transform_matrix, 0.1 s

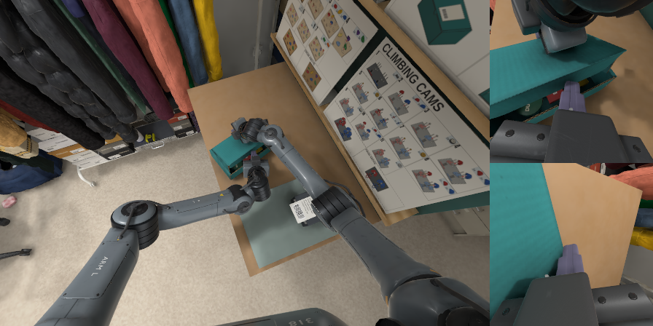R 674 -34 82, 52 30 -80, 69 40 60, 0. L 533 -94 104, 82 -8 -57, -10 -100 0, 0. Base. Head -9 69. Camera 215 -8 854, 36 -5 -93, -15 -99 0
right matrix: -0.497 0.693 0.523 0.674 0.868 0.396 0.300 -0.034 0.001 0.603 -0.798 0.082; gripper: 0.000
left matrix: 0.571 -0.096 0.816 0.533 -0.054 -0.995 -0.079 -0.094 0.819 0.001 -0.573 0.104; gripper: 0.000
base: 0.000 0.000 0.000
head: -0.151 1.201

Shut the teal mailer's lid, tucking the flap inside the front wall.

right matrix: -0.497 0.630 0.597 0.670 0.868 0.360 0.343 -0.036 0.002 0.688 -0.726 0.080
left matrix: 0.571 -0.089 0.816 0.527 -0.052 -0.996 -0.072 -0.096 0.819 -0.001 -0.573 0.095
head: -0.150 1.200
